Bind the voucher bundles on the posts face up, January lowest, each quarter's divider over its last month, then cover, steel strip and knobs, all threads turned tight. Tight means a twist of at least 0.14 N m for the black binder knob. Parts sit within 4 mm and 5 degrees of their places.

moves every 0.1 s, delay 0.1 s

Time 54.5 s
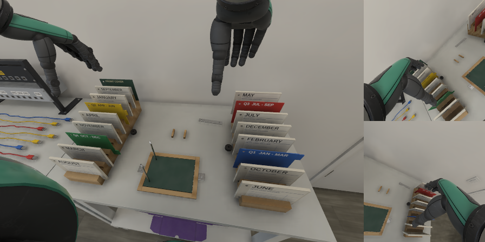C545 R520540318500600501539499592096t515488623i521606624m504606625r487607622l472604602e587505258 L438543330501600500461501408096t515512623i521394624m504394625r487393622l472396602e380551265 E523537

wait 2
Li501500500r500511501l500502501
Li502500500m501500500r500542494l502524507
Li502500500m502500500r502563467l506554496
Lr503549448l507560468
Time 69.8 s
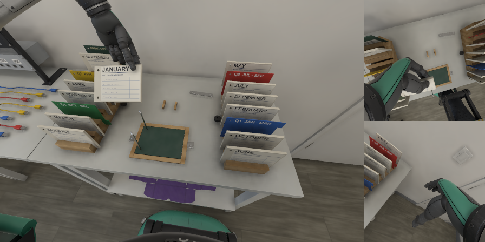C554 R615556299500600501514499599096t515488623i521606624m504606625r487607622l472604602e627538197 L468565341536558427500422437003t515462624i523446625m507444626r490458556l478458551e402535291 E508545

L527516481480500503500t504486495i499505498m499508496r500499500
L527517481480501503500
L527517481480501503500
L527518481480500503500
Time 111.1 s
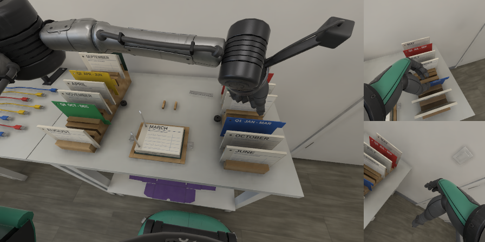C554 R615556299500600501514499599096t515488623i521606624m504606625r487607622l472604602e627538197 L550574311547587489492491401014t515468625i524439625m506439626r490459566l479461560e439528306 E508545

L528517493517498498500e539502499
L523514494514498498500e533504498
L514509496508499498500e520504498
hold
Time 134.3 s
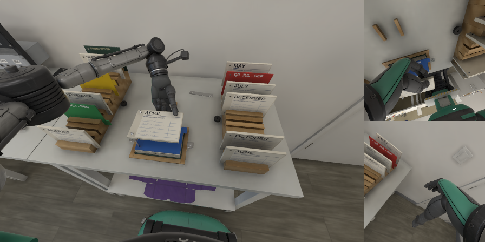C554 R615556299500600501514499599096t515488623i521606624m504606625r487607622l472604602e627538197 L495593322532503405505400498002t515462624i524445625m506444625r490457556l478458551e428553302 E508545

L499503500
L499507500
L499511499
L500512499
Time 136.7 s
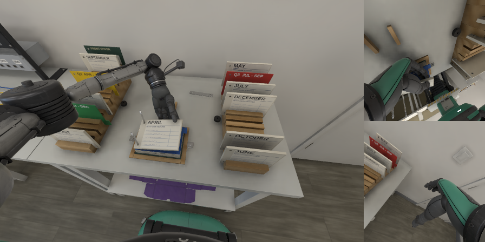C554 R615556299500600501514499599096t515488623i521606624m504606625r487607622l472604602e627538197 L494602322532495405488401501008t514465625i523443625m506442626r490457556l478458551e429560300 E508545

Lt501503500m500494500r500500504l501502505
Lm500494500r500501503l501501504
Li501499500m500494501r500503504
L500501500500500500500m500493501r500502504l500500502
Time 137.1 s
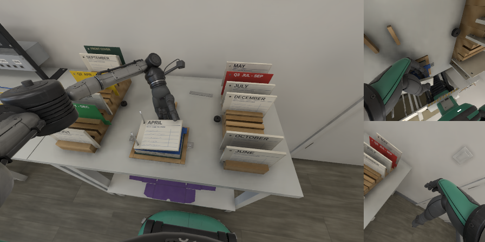C554 R615556299500600501514499599096t515488623i521606624m504606625r487607622l472604602e627538197 L494602323532495405488401501016t515469625i523438625m506440624r490458560l478461555e429560300 E508545

L500501502501500499500m500493502r500501505
L500500508507500499500r500500502l500500502e498493502
L501498513514500498500m500494502r500500502e494488503
L503493516517500497500l501500502
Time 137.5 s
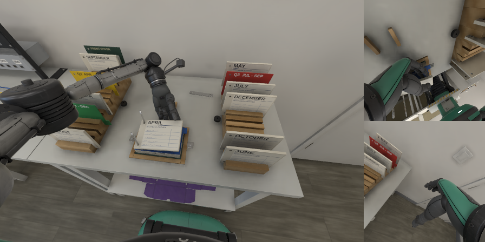C554 R615556299500600501514499599096t515488623i521606624m504606625r487607622l472604602e627538197 L495602324532499405487401497018t515469625i524437625m506436625r490460565l478461557e429559300 E508545

L504488514518500497500m500503500
L507475507519498498500
L511461500519497499500m500504500l500500501
L512454497519497499500m500502500
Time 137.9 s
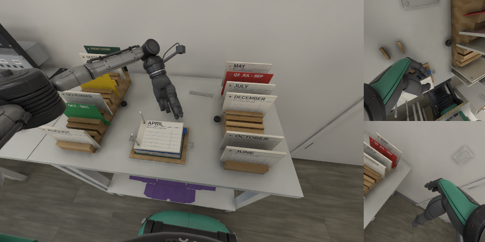C554 R615556299500600501514499599096t515488623i521606624m504606625r487607622l472604602e626538196 L496598329533522408484405471019t515469625i524437625m506435626r490460566l479461559e424553300 E508545

L514455498518497498500
L518460503518497498500e491478500
L524465509518498498500
L531473516518498498500
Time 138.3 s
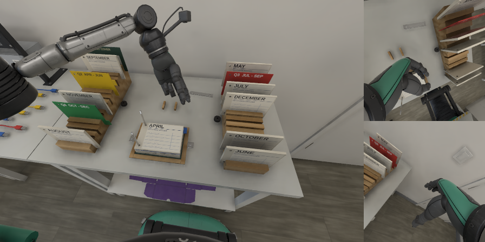C554 R615556299500600501514499599096t515488623i521606624m504606625r487607622l472604602e627538197 L503580330537545419484417446018t515470625i524437625m506437626r490460566l478461560e417544299 E508545

L537479521519497498500
L539483524519497498500
L540484526519497498500
L541485526519497499500e529485508
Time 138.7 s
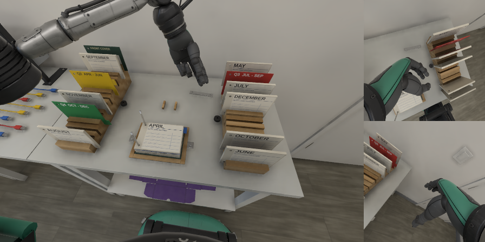C554 R615556299500600501514499599096t515488623i521606624m504606625r487607622l472604602e627538197 L517571338541564435485435426018t515470625i524437625m506437626r490460566l478461560e424538303 E508545

L541486526519497499500e531485507
L541486526519496498500e531487505
L541486525519496498500e531488503
L540487525519497498500e533489502
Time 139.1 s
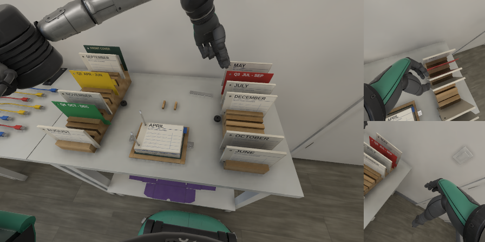C554 R615556299500600501514499599096t515488623i521606624m504606625r487607622l472604602e626538197 L534565350545578456487457411018t515470625i524437625m506437626r490460566l478461560e437532306 E508545

L540490524519497498500e533491501
L539495519519497498500
L537502512519497499500
L535510504520496498500
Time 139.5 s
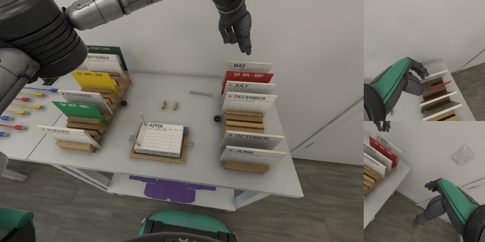C554 R615556299500600501514499599096t515488623i521606624m504606625r487607622l472604602e626538197 L551561360548585479490482402018t515470625i524437625m506437626r490460566l478461560e450528306 E508545

L533516498519496498500
L529519495517497498500
L524517495514498499500
L514511497508499499500
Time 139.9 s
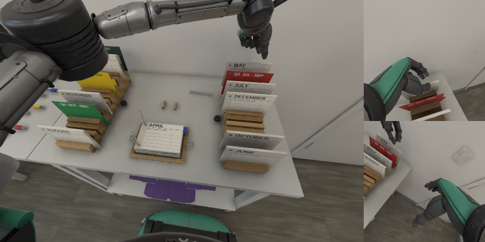C554 R615556299500600501514499599096t515488623i521606624m504606625r487607622l472604602e627538197 L565566361550587504494508401018t515470625i524437625m506437626r490460566l479461560e459529305 E508545

Le504499499
hold
hold
hold
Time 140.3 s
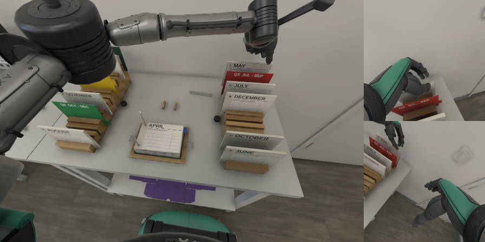C554 R615556299500600501514499599096t515488623i521606624m504606625r487607622l472604602e627538197 L569569361550586511495515401018t515470625i524437625m506437626r490460566l479461560e462530305 E508545

hold
L500508500
L500516500501500500500
L500520500
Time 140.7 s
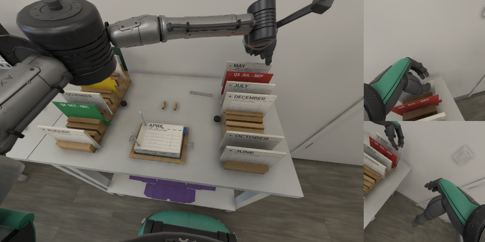C554 R615556299500600501514499599096t515488623i521606624m504606625r487607622l472604602e626538197 L569571361550586511495515401018t515470625i524437625m506437626r490460566l479461560e462531305 E508545

L500517500
L500511500
hold
hold
